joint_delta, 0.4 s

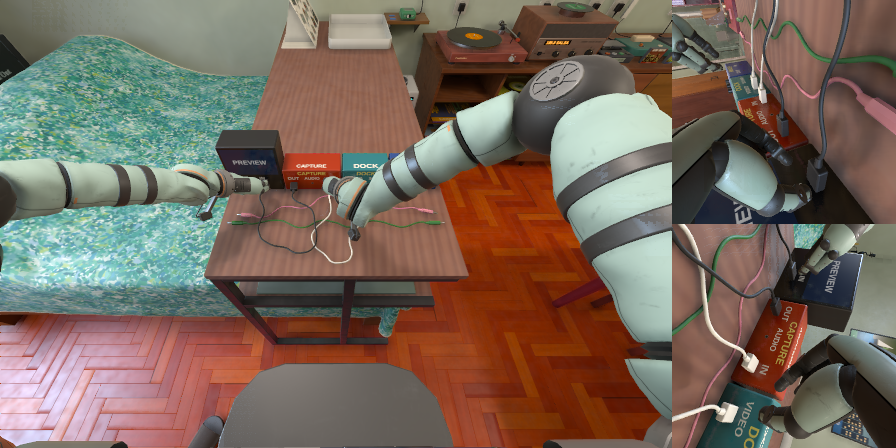R joints 105 25 -122 95 35 -61 83, 575 -22 97, 66 -38 -65, 50 86 0, 10, tips 12 24 104, 13 55 105, 5 37 62. L joints 80 58 -107 81 56 9 -31, 624 214 57, 76 3 -65, -1 100 3, 14, tips 13 -21 104, 13 -58 105, 6 -37 59. Torso joints 282. Base. Head 0 49. Camera 116 1 571, 59 0 -81, 0 -100 0

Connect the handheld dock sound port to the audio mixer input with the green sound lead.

R495522504536617362567502t500499500i500502500m500500501 L188483985615381115617499t500499501i500501500m500500504 B500500500
